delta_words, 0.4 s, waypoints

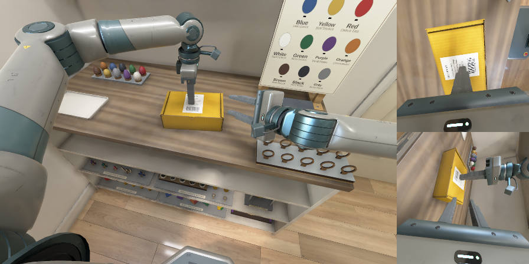R 114 373 451, -47 40 79, 4 -88 47, 40. L -28 435 552, 0 100 0, -7 0 -100, 0. Base. Head 13 48. Camera 527, 0 75 66, 100 0 0

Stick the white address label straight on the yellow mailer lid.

R up 1 near 2 tipaway 0 L left 2 down 12 near 28 B500500500
